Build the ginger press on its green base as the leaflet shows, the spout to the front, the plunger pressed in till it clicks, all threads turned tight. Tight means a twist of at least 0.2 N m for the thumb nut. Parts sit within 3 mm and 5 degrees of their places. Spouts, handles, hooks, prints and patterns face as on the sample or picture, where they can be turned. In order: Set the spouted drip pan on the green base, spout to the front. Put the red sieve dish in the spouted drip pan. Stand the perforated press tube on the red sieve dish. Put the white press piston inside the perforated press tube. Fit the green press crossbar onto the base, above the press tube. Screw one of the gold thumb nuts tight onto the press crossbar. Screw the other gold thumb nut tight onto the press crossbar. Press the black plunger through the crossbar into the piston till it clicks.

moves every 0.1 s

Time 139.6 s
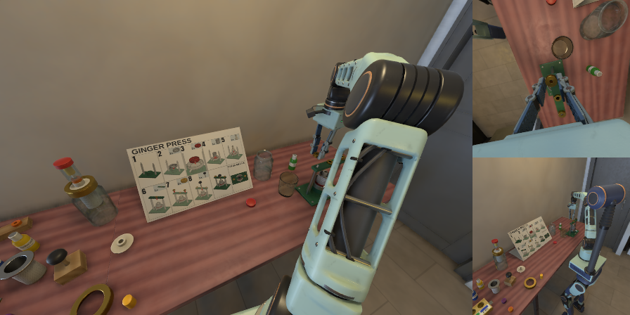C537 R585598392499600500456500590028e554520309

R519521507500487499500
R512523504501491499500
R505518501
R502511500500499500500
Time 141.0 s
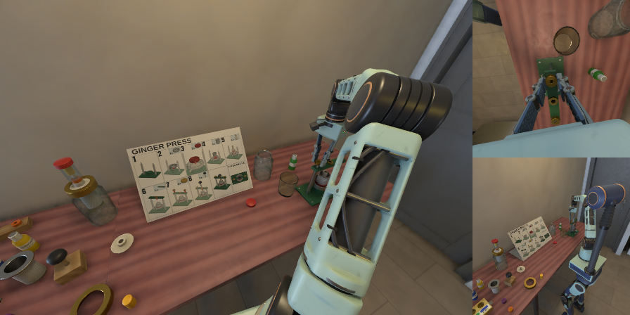C537 R590609394500600500446500584028e559524313

R500505500
R500505500
R500507500
R500500501500500500500
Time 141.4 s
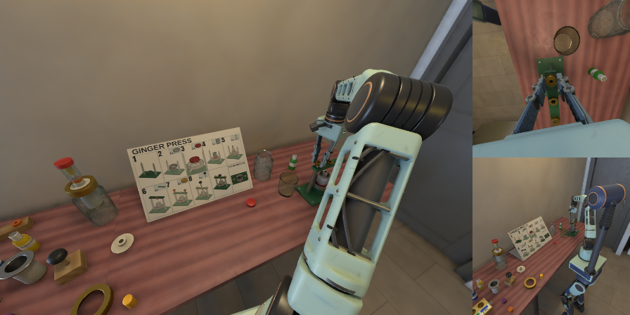C537 R590610394500600500447500584028e559524314

R500500500
hold
hold
hold
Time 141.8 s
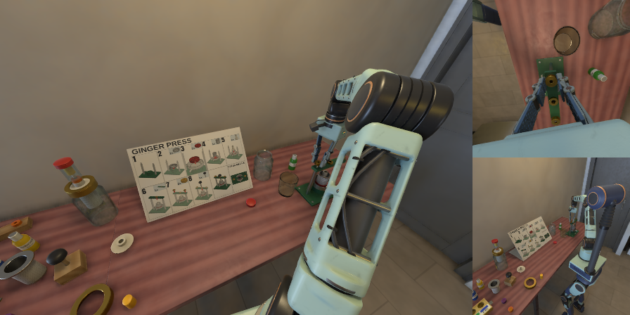C537 R590610394500600500447500584028e559524313

hold
R500499500
R500498500
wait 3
R500499500
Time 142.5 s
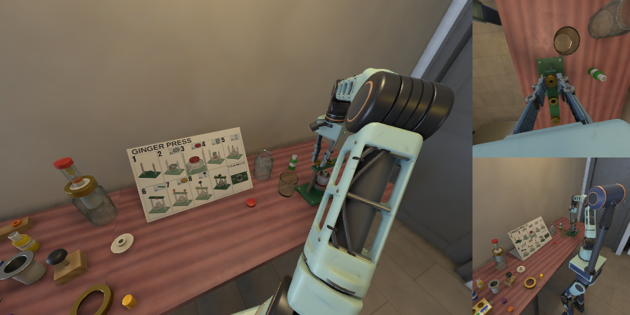C537 R590609394500600500447500584028e559524313

hold
R501501500
R501503500
R500505500
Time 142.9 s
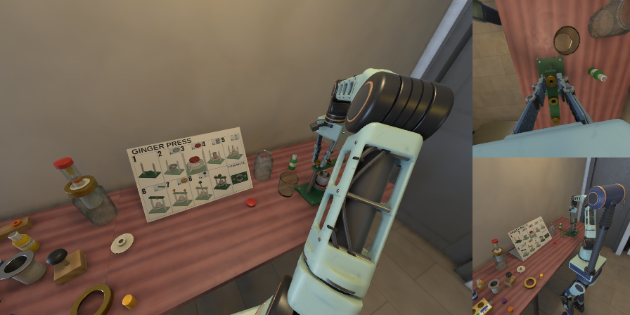C537 R590610394500600500446500584028e559524313

R500505500
R499505500
R499505500
hold
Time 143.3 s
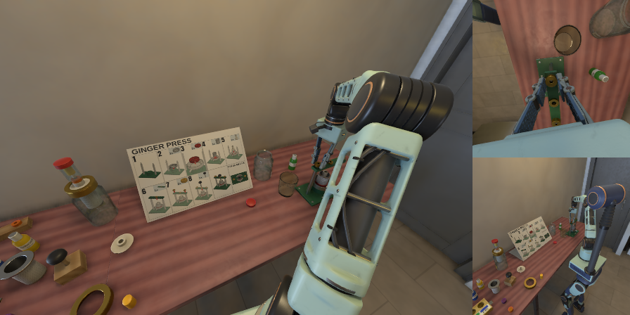C537 R590612394500600500447500585028e559524313

R499502501
hold
hold
R499502500500521500500
R499501500500543500500
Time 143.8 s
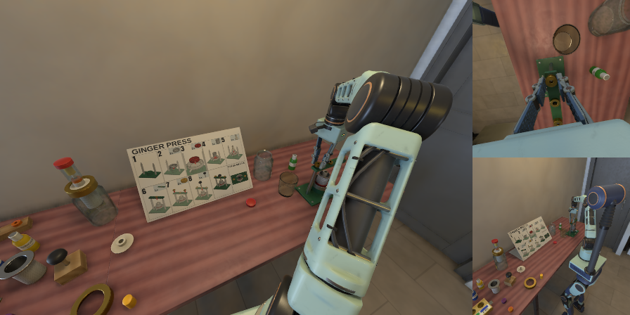C537 R590612394500600500457500590028e559524313

R499501500500552501500
R499501500500553501500
R499500500500551500500
R500500500500552500500
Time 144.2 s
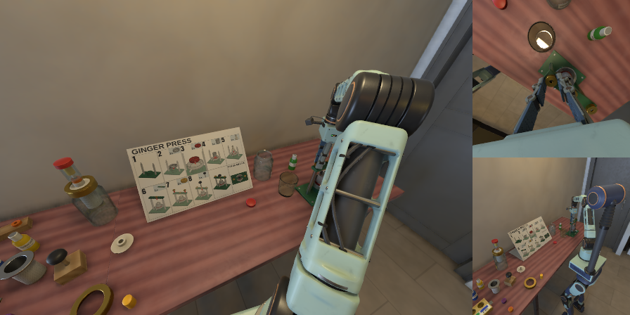C537 R590612394500600500523500597028e555524315

R500500500500552500500
R500500500500552500500
R500500500500552500500
R500500500500552500500
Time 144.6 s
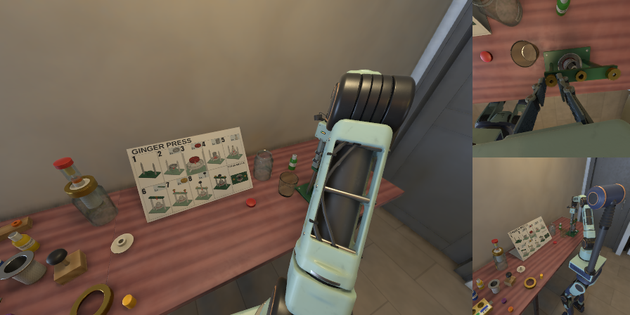C537 R590612394500600500589500545028e551524317

R500500500500553500500
R500500500500552500500
R500500500500551500500
R500500500500552500500
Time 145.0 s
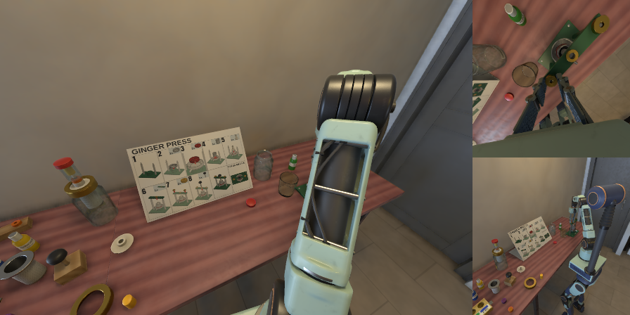C537 R590612394500600500595500470028e547524319

R500500500500552500500
R500500500500551500500
R500500500500551500500
R500500500500552500500
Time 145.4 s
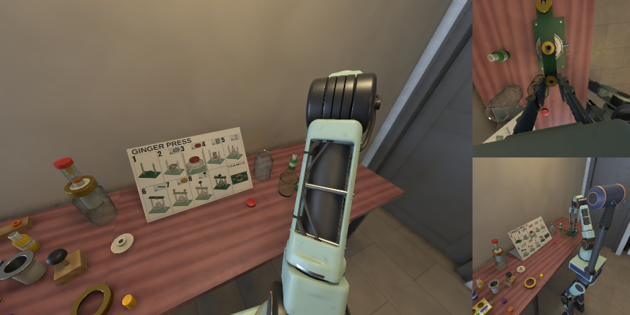C537 R590612394500600500546500411028e544525321

R500500500500552500500
R500500500500552500500
R500500500500552500500
R500500500500552500500
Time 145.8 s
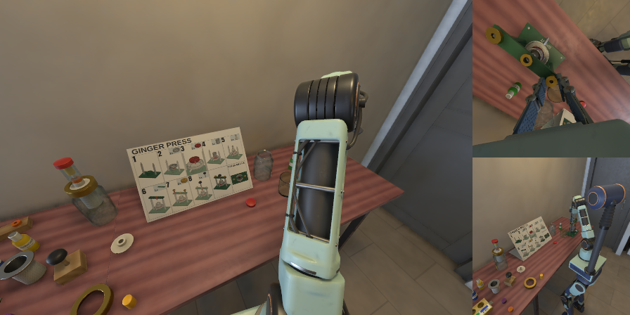C537 R590612394500600500481500402028e540526324

R500500500500553500500
R500500500500553500500
R500500500500552500500
R499500500500552500500
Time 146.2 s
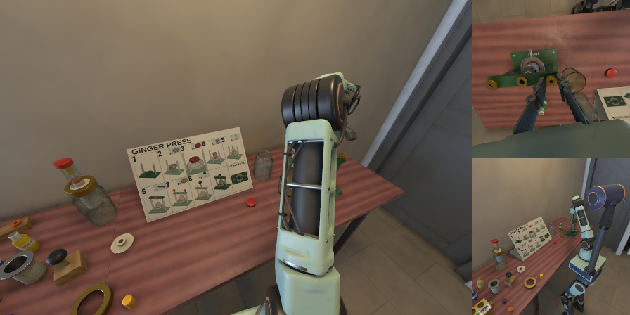C537 R590612394500600500412500452028e536528326

R499500500500552500500
R500500500500548500510
R500500500500522500506
R500500500500492500500
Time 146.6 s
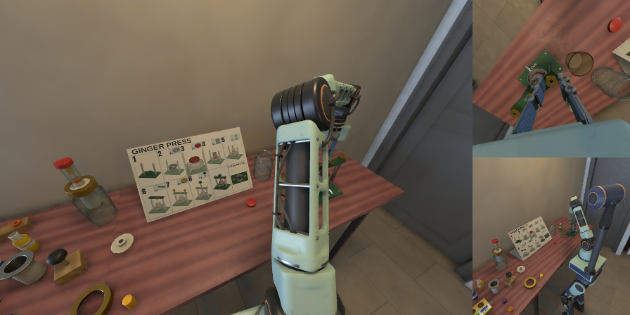C537 R590612394500600501400500510036e533530328

R500501500499467500500
R500501500500451500500
R500500500500445500500
R500499500500444500500
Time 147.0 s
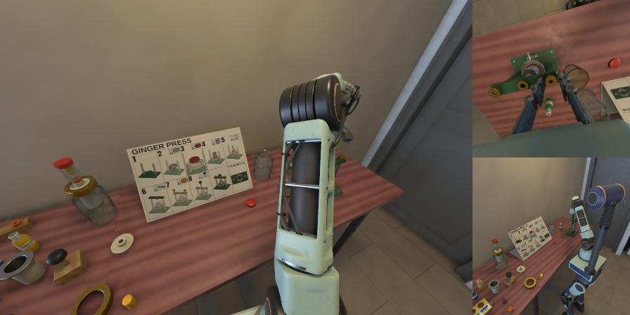C537 R590612394500600500414500448034e536528326

R500500500500445500500
R500500500500444500500
R500499499500444500500
R500500500500445500500
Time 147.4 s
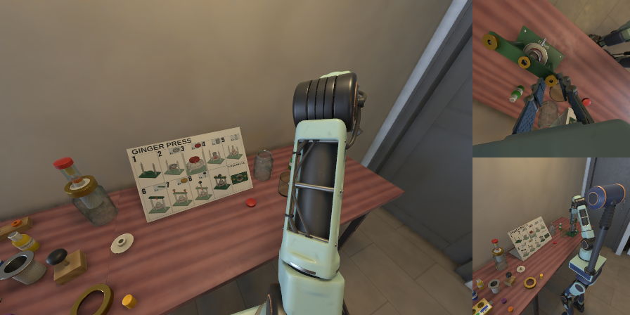C537 R590612394500600500481500402034e540526323

R501500500500445500500
R501500500500444500500
R500500500500444500500
R499500500500444500500
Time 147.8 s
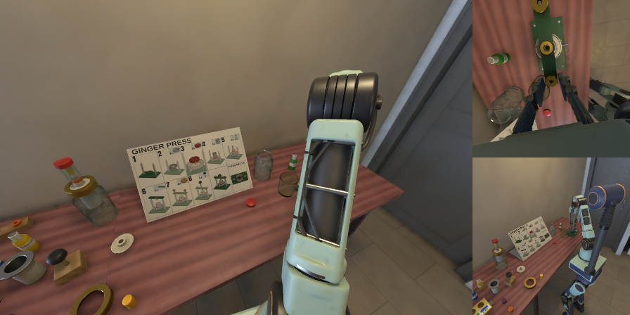C537 R590612394500600500551500414034e545525320

R499500500500445500500
R500500500500444500500
R501500500500444500500
R500500500500444500500
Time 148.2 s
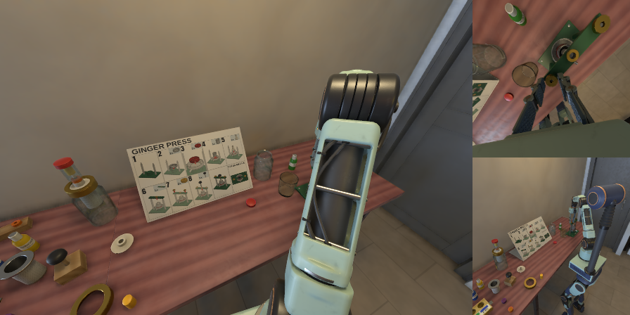C537 R590612394500600500599500490034e549524318

R500500500500444500500
R500500500499444500500
R500500500499445500500
R500501500500445500500
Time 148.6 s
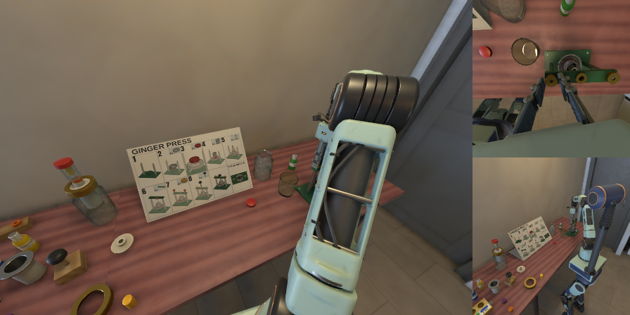C537 R590612394500600500574500567034e553524316

R500500500500445500500
R500500500500443500500
R500500500500444500500
R500500500500444500500
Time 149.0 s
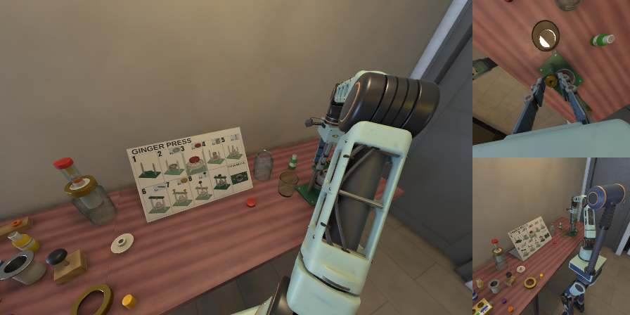C537 R590612394500600500501500600034e557524314

R500500500500444500500
R500500500500448500500
R500500500500468500500
R500500500500488500500
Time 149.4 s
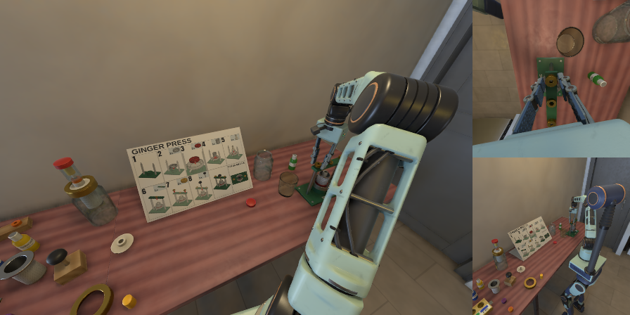C537 R590612394500600500439500579034e561524313

hold
hold
R500500500500509500489
R500500500500520500500
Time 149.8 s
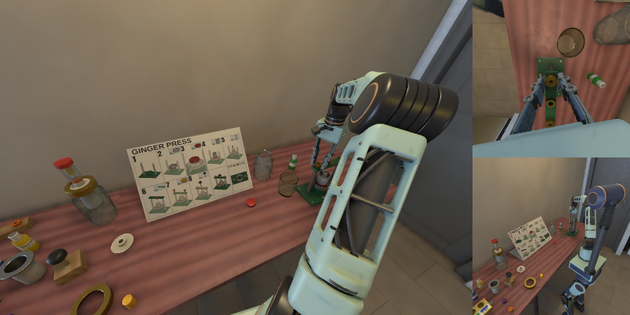C537 R590612394500600500439500579031e560524313

R500500500500535500500
R500500500500548500500
R500500500500555500500
R500500500500556500493
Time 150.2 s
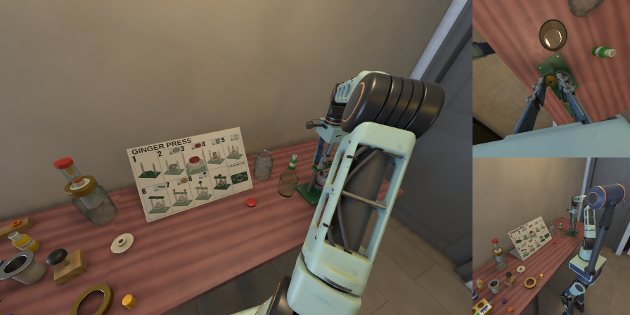C537 R590612394500600500500500600027e557524314

R500500500500556500504
R500500500500556500500
R500500500500556500500
R500500500500555500500
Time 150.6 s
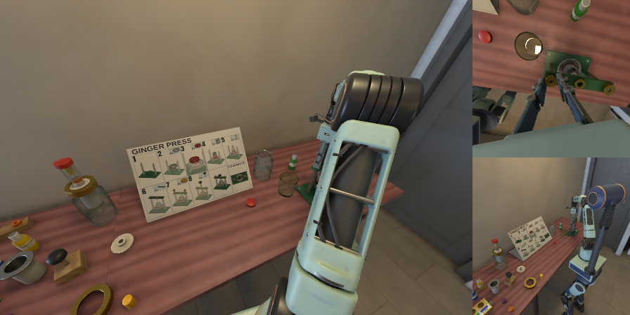C537 R590612394500600500574500567027e553524316

R500500500500556500500
R500500500500556500500
R500500500500555500500
R499500500500556500500
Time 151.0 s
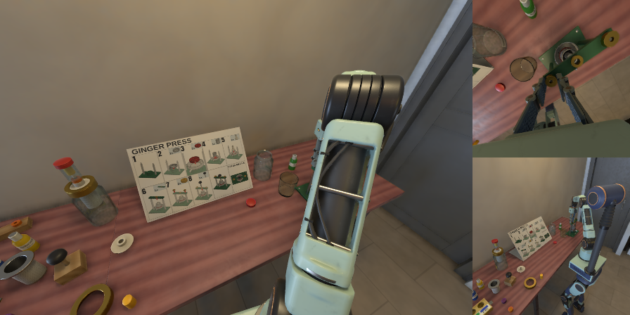C537 R590612394499600500600501492027e549524319

R499500500500556499500
R499500500500556499500
R499500500500555500500
R499500500500556500500
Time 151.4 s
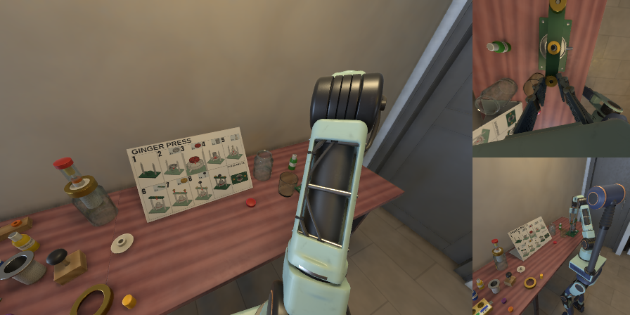C537 R590612394500600500568500427027e545525321

R499500500500555500500
R499500500500556500500
R499500500500556500500
R499500500500556500500
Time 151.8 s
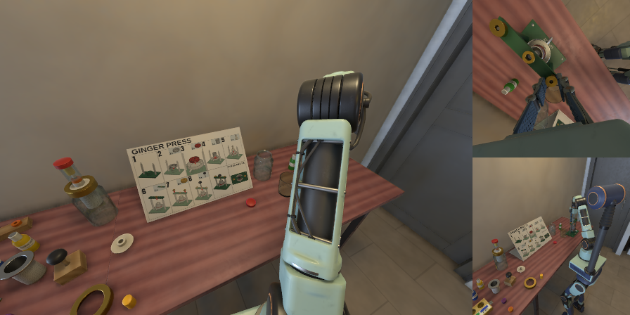C537 R590612394500600500482500402027e541526323

R499500500500556500500
R499500500500556500500
R499500500500555500500
R499500500500556500500
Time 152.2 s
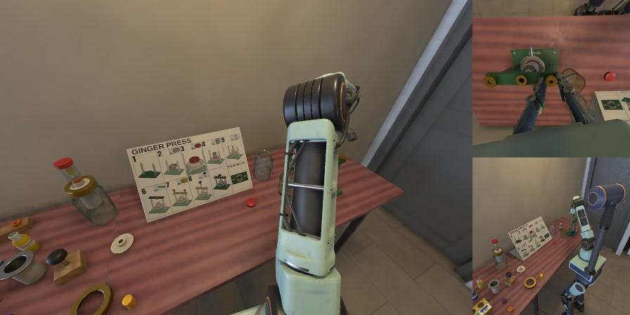C537 R590612394500600500415500447027e536527326

R499500500500556500500
R500500500500550500510e489508510
R500500500500523500506
R500500500500493500500
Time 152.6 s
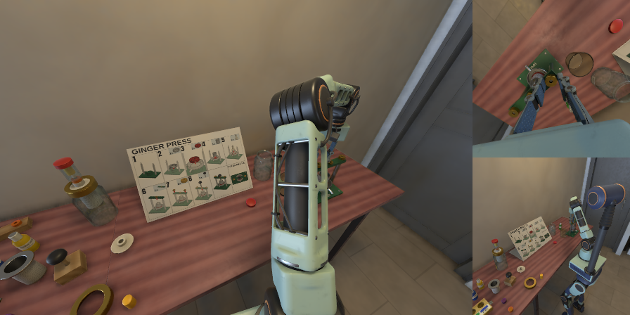C537 R590612394500600501400500508033e532530329

R501500499499467500500
R501500500500451500500
R500500500500445500500
R500500499500445500500
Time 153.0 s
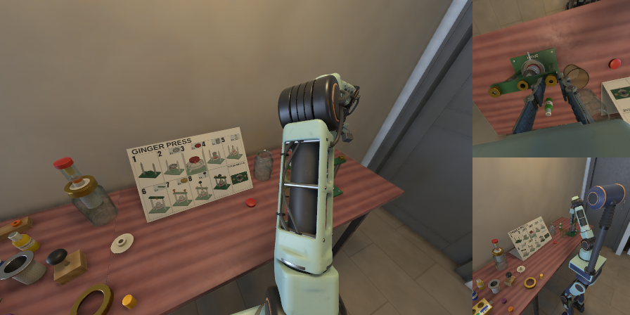C537 R590612394500600500414500448033e536528326

R500500500500444500500
R500500500500444500500
R500499500500444500500
R500500500500444500500
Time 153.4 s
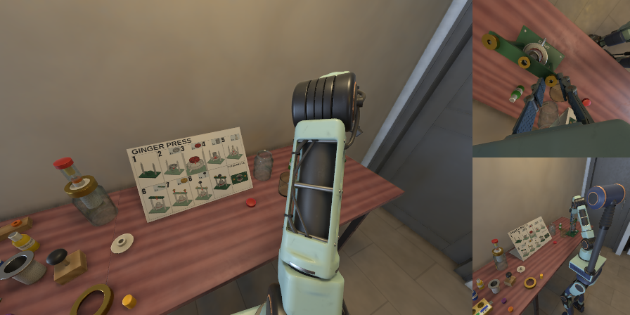C537 R590612394500600500481500402033e540526323

R500500500500444500500
R500500500500444500500
R500500500500444500500
R500500500500445500500
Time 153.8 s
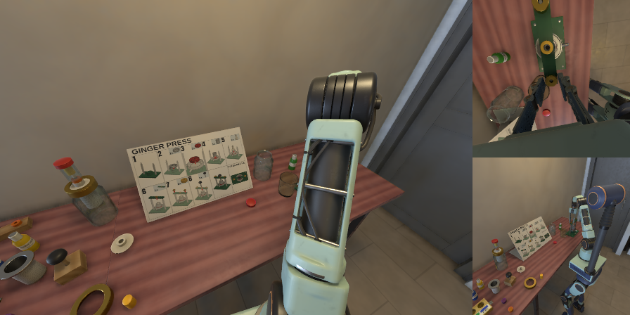C537 R590612394500600500560500420033e544525321

R500500500500445500500
R500500500500444500500
R500500500500444500500
R500500500500444500500
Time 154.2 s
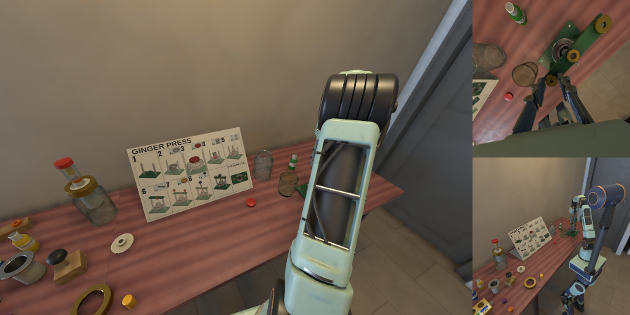C537 R590612394500600500598500480033e549524318

R500500500500444500500
R500500500500443500500
R500500500500444500500
R500500500500444500500
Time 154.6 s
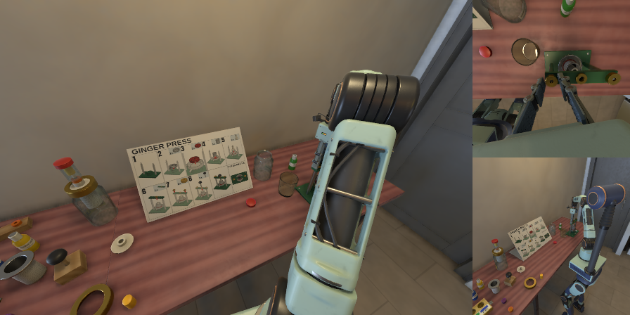C537 R590612394500600500580500560033e553524316

R500500500500444500500
R500500500500444500500
R500500500500445500500
R500500500500444500500
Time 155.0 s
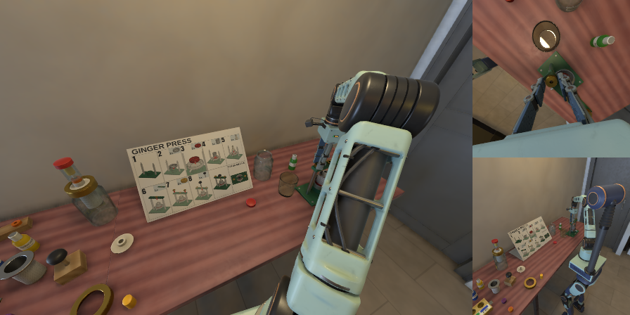C537 R590612394499600500510500600033e557524314

R500500500500444500500
R500500500500448500500
R501500500500467500500
R500500500500488500500
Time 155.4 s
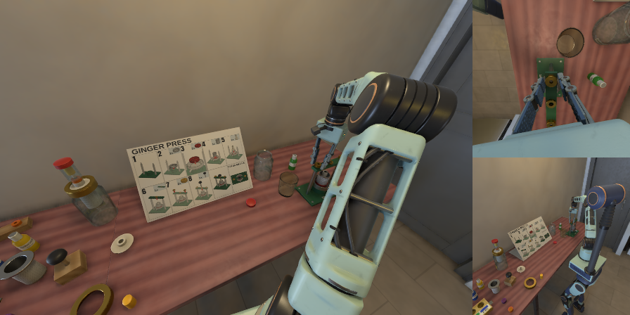C537 R590612394500600500438500578033e561525313

hold
hold
R500500500500509500489
R500501500500520500500
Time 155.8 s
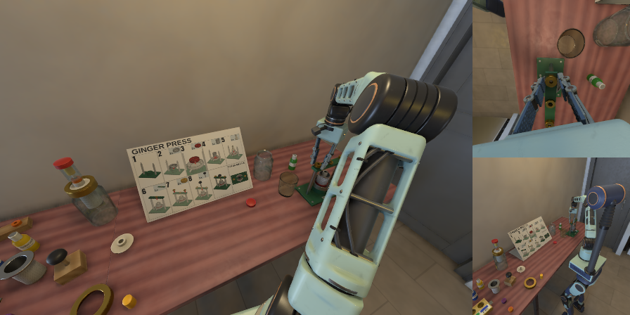C537 R590612394500600500435500576033e561525313

R500500500500536500500
R500500500500549500500
R500500500500555500500
R500500500500556500494
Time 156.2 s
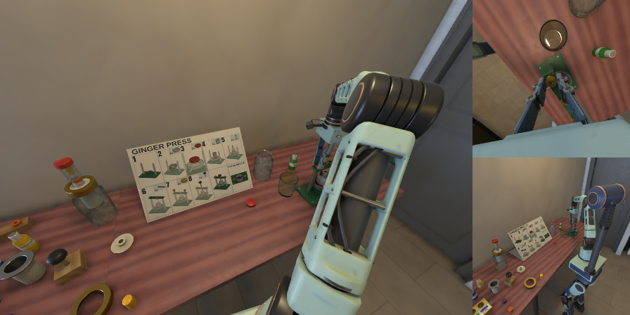C537 R590612394500600500499500600026e557524314

R500500500500556500500
R500500500500556500500
R500500500500556499500
R500500500500555500500
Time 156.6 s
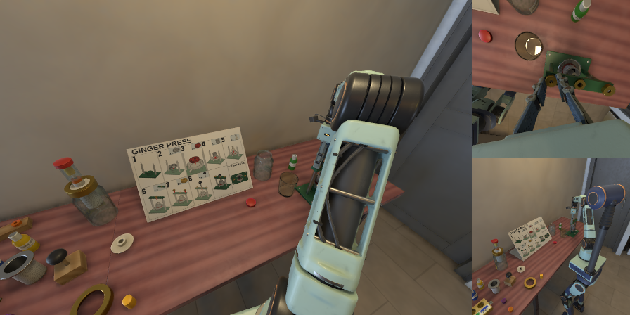C537 R590612394500600500573500568026e553524316

R500500500500556500500
R500500500500556500500
R500500500500556500500
R500500499500554500500
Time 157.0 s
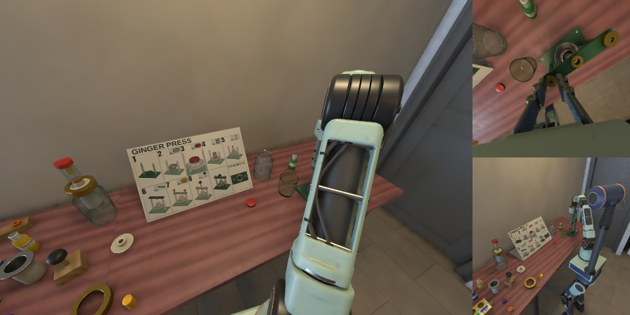C537 R590612394500600500600500492026e549524318

R499500499500540500500
R499500500500526500500
R499500500500520500500
R499500500500518500500
